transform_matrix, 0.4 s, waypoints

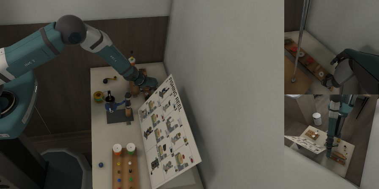R 652 268 55, -3 15 -99, 98 19 0, 36, tips 15 12 124, 16 81 126, 6 44 74. Base. Camera 529 -512 973, 7 63 -77, 100 -7 4
matrix: -0.182 0.983 -0.033 0.652 0.971 0.185 0.151 0.268 0.154 -0.005 -0.988 0.055; gripper: 0.036; thumb: 0.015 0.012 0.124; index: 0.016 0.081 0.126; middle: 0.006 0.044 0.074
base: 0.000 0.000 0.000

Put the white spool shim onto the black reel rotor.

matrix: -0.173 0.984 -0.032 0.652 0.971 0.176 0.159 0.268 0.162 -0.004 -0.987 0.013; thumb: 0.015 0.011 0.124
base: 0.000 0.000 -0.001
